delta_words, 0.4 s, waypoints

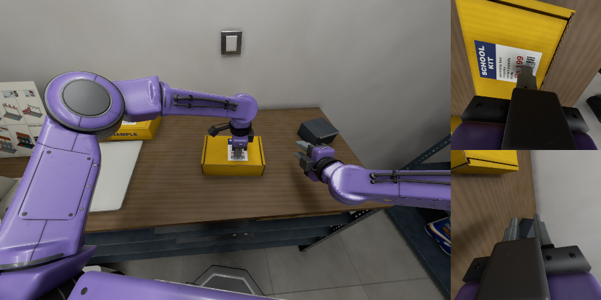R 251 423 368, -12 44 89, -6 -90 43, 30. L 46 487 405, 0 100 4, -1 4 -100, 0. Base. Head 7 49. Camera 580, 0 76 65, 100 0 0

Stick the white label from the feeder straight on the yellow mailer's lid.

R right 1 down 1 away 1 tipaway 0 L left 14 up 26 near 4 ccw 1 open 15 B500500500
